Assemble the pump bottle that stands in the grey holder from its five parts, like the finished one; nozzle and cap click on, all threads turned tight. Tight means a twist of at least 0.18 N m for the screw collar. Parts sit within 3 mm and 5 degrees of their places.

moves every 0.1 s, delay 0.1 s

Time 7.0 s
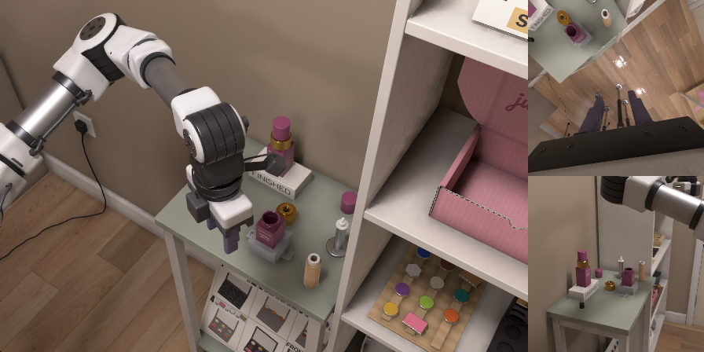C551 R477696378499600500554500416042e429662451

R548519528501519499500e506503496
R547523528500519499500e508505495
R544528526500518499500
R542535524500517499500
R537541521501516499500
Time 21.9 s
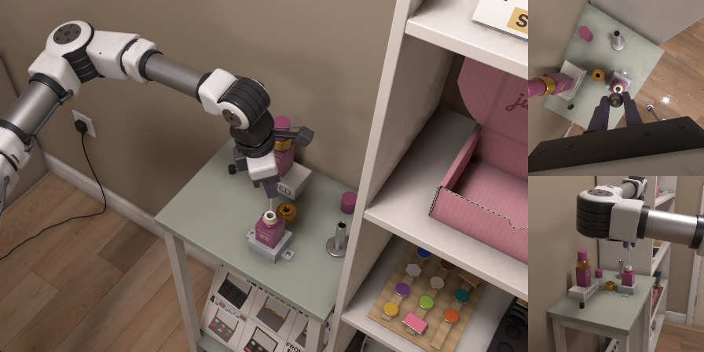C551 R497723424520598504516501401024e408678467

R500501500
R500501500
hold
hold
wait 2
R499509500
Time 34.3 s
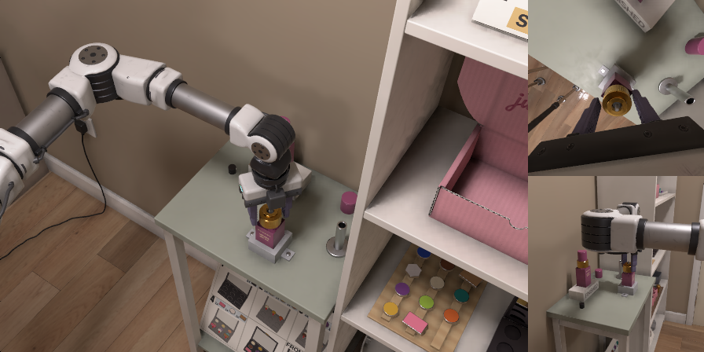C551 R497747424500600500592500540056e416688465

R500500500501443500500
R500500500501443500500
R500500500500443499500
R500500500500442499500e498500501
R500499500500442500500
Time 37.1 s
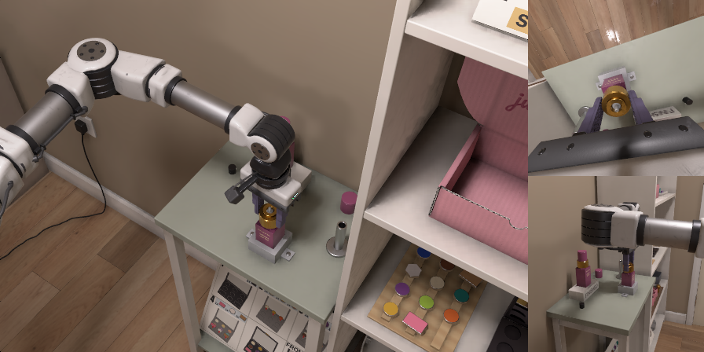C551 R497747424500600500427500569044e416686464

R499500500499555500500
R500500500499555500500
R500500500499555500500
R500500499500555501500
R500500499499555501500
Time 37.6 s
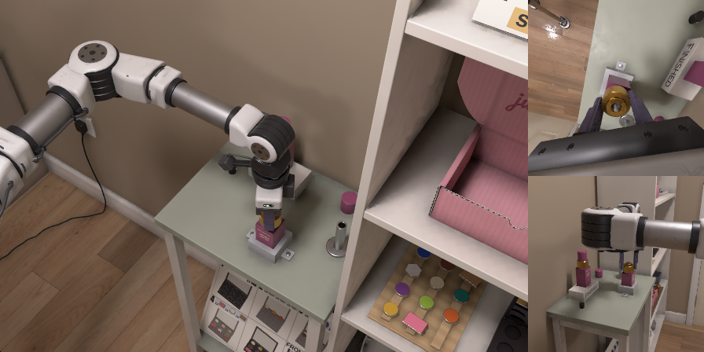C551 R497747424500600501516499599044e416687465

R500500499499555501500
R500500499499555500500e498505501
R500500499499556500500
R500501499499556501500
R500501499499555501500
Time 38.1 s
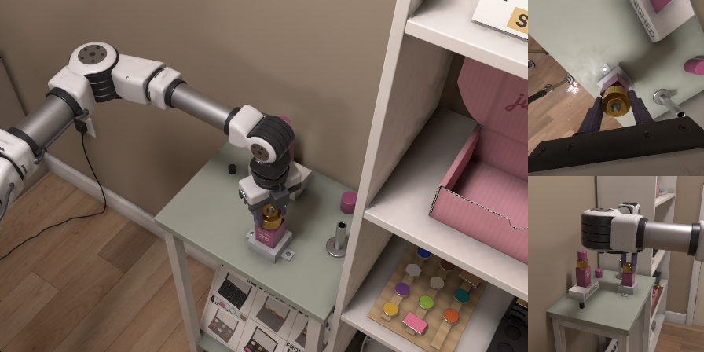C551 R497747424501600501591499542044e416688465

R499501499499555501500
R499501499499555501500
R499501499500555501500
R499501499500555501500
R499501499500555501500
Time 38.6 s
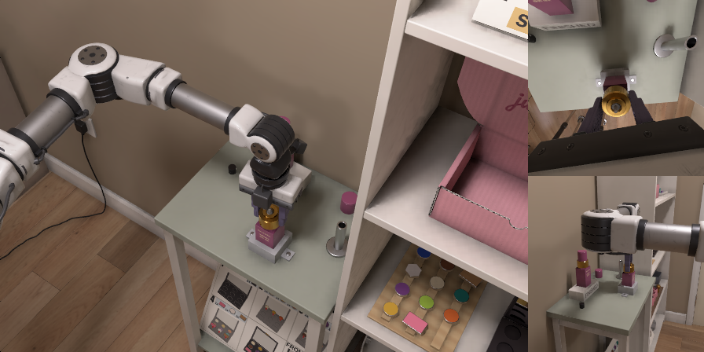C551 R497747424501600500586499448044e415689465

R499501500500555501500
R499501500500555501500e501505500
R500501500500554501500
R500501500500547501500
R500501500500536501512
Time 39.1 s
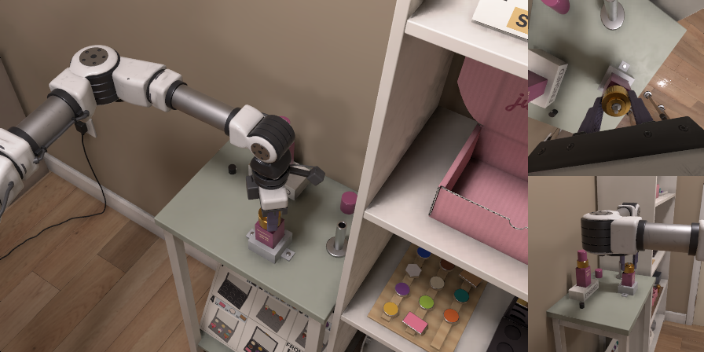C551 R497747424500600500506500400044e416690465

R499501500500521500500
hold
R500500500
R501500500500498500500
R500500500500487500500
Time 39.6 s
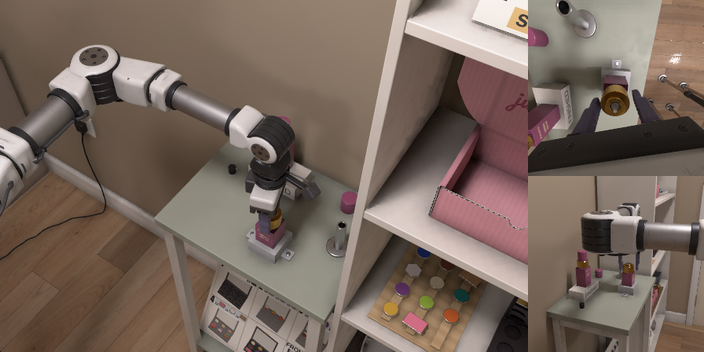C551 R497747424500600500471500404056e416690465

R500500500500473500500
R500500500500459500500
R500500500500450500500
R500500500500446500500
R500499500500445500500e500502500
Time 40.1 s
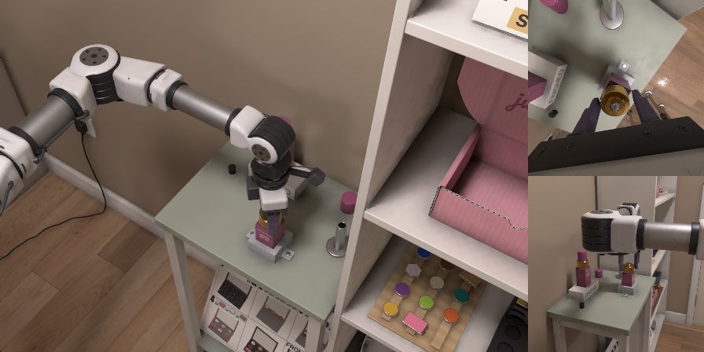C551 R497747424500600500524500403056e416689464

R500500500500445500500
R500500500500445500500
R500499500500445500500
R500500500500445500500
R500500500500445500500
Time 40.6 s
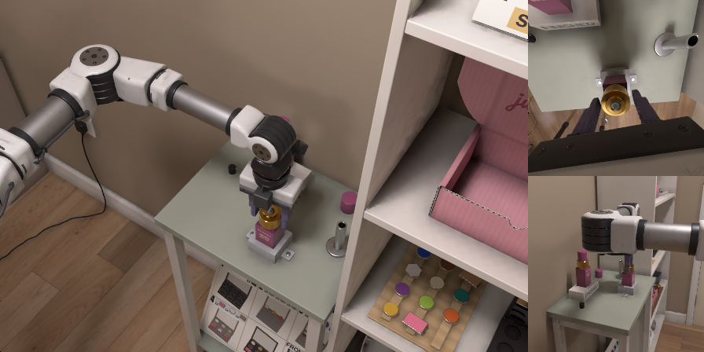C551 R497747424500600500590500456056e416689464

R500500500501444500500
R500500500501444499500
R500500500500445499500
R500500501500445499500e498501501
R500500500500445500500
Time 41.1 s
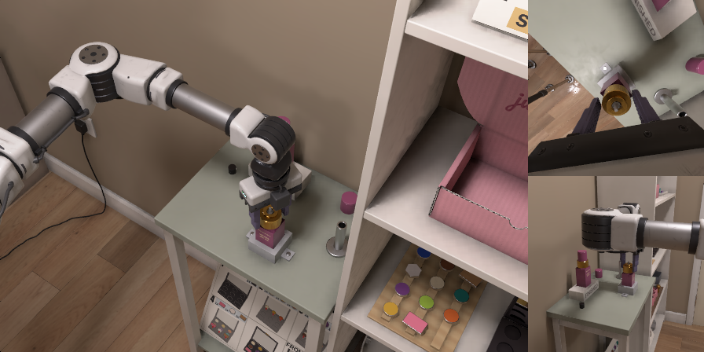C551 R497747424500600500581500559056e416688464

R500500500500445500500
R500500500500445500500
R500500500500445500500
R500500500500445500500e500499500
R500500500500445499500
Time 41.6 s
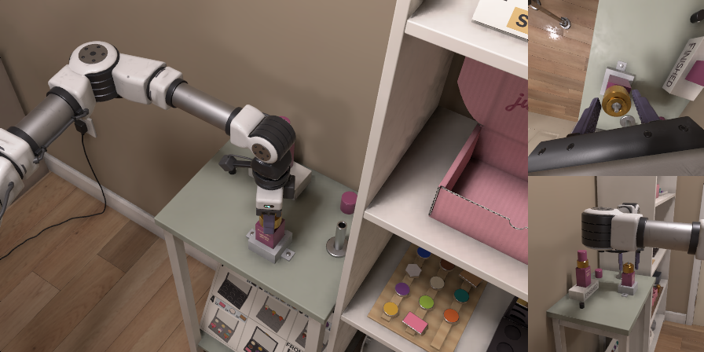C551 R497747424500600500497500600056e416687464

R500500500501445499500
R500499500501445500500
R500500500500445500500e500500500
R500500500500444500500
R500500500500444500500
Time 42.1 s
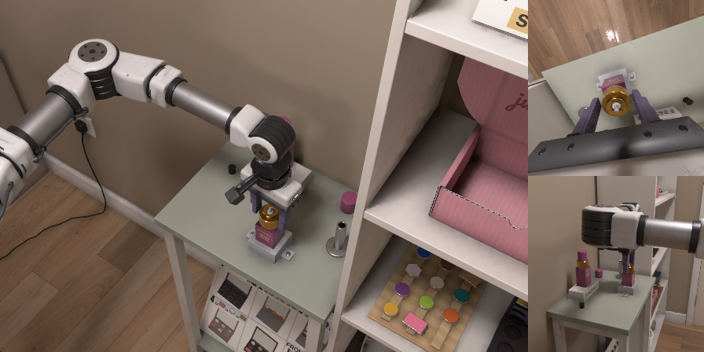C551 R497747424500600500415500553056e416686464

R500500500500445500500
R500500500500445500500
R500500500500445500500
R500500500500448500484e500499500
R500500500500464500500
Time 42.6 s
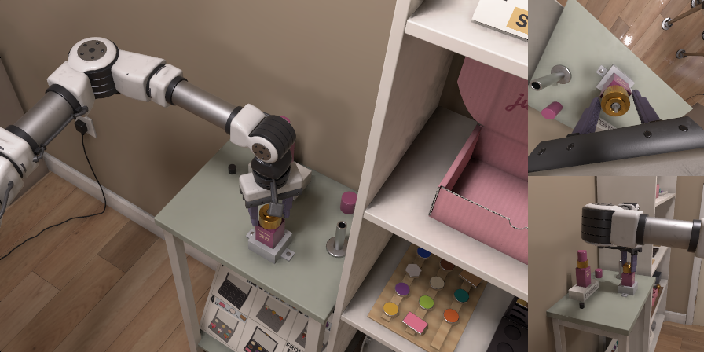C551 R497747424500600500409500459056e416685464

R500500500500483500500
R500500500500495500500
hold
hold
hold
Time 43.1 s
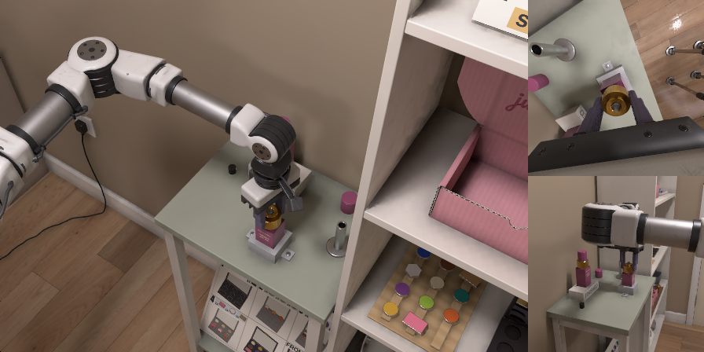C551 R497747424500600500428500431044e416685464

hold
R500500500500513500500
R500500500500527500500
R500500500500541500500
R500501500500550500500
R500501500500554500500
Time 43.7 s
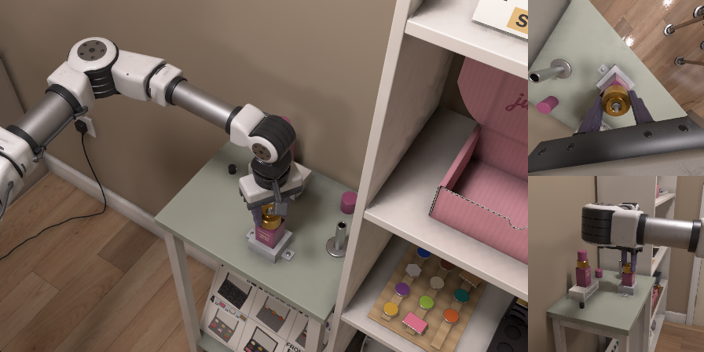C551 R497747424500600500409500459044e416685464

R501501500500555500500e501506500
R501501500500555500500
R501501500499555500500
R500501500499555500500
R500500499499555500500
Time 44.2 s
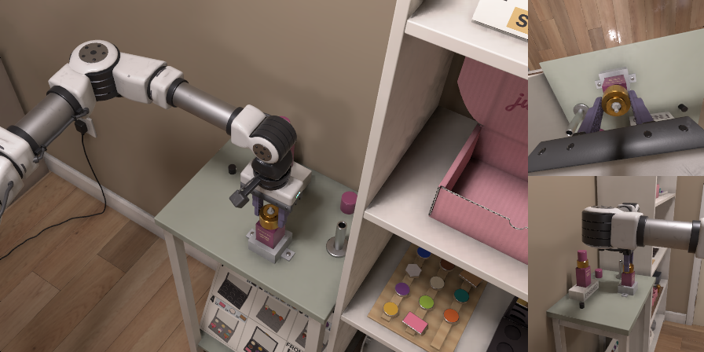C551 R497747424500600500420500560044e416687464

R500501499500555500500
R500501499499556500500
R500501499499556500500e499507501
R500501499499555500500
R500501499499555501500
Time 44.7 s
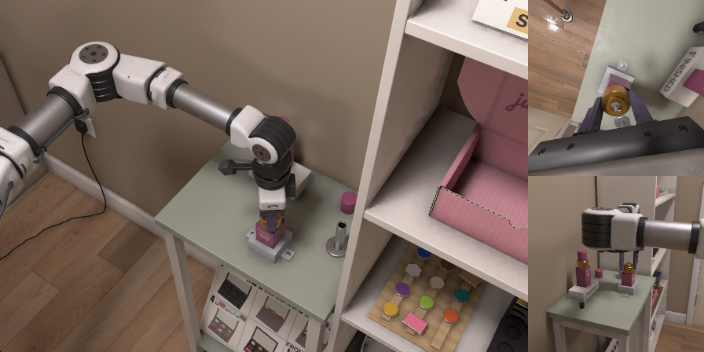C551 R497747424500600501505499600044e416687464

R500501499499555501500
R500501499499555501500
R500501499499555501500
R500501498499555501500
R499501498499555501500e500504500
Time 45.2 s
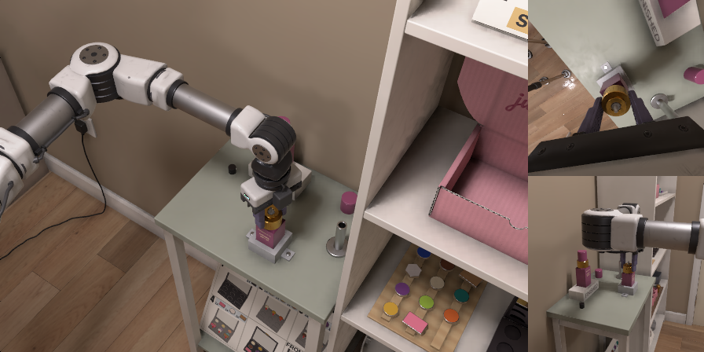C551 R497748424500600501585500552044e416688464

R499501499499555501500
R499501499499555501500
R499501499499555501500
R499501499500556501500
R499501500500556501500
